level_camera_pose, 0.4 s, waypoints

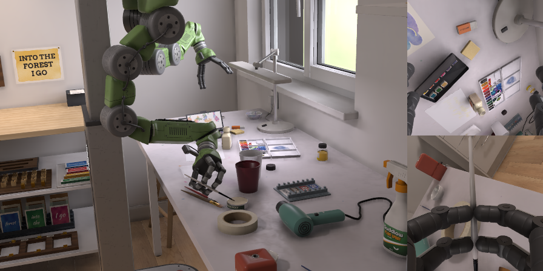R -18 571 1439, -2 40 -92, -64 70 32, 0, tips 19 -9 130, 18 7 130, -18 8 131, -18 -10 130. L 36 412 2393, 40 87 -31, 84 -48 -25, 126, tips 18 74 147, 18 -74 147, -18 -74 147, -18 74 147. Base. Camera 649, -1 27 96, 100 5 0
R496643610498540408436570532000t500500500i500500500m500500500r500500500 L509603848540587469584452475126t500500500i500500500m500500500r500500500 B500500500

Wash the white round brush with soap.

R498642611498540409436570532000t500519485i500471475m500471475r500529476 L509603848539587469584452474126
